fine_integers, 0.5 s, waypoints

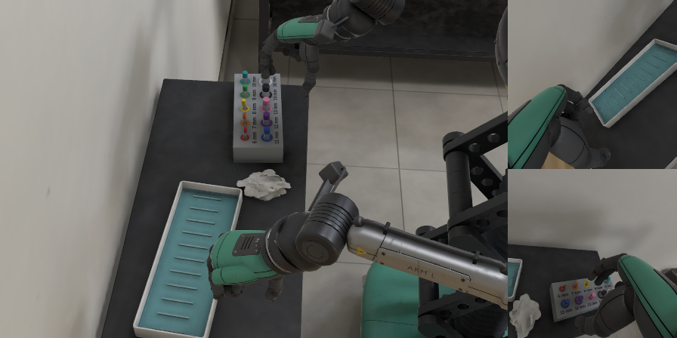R 447 16 182, 15 13 -98, 86 -51 6, 58, tips 15 10 125, 23 83 125, 6 83 125, -10 40 66, -22 39 59. L 464 401 155, 0 -1 -100, -98 21 0, 39, tips 15 -9 124, 15 -84 126, 7 -43 74, -10 -40 66, -21 -39 60. Base. Camera 385 898 960, 9 -65 -75, -99 -13 0
44700,1562,18181,-26752,-15361,-3006,5789,1478,1035,12490,2341,8342,12540,649,8308,12492,-999,4025,6616,-2169,3906,5933,46379,40087,15531,19678,-24405,110,3910,1466,-942,12421,1509,-8393,12577,653,-4313,7379,-961,-4015,6563,-2124,-3940,5957,0,0,0

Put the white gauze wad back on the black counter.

43745,-8538,19307,-20958,-22573,-1219,5787,1484,1035,12487,2344,8339,12543,653,8313,12488,-1005,3963,6552,-2110,3939,5853,46402,40091,15620,19689,-24413,114,3853,1480,-950,12423,1441,-8460,12571,652,-4307,7383,-963,-3989,6498,-2106,-3939,5971,4,5,-1
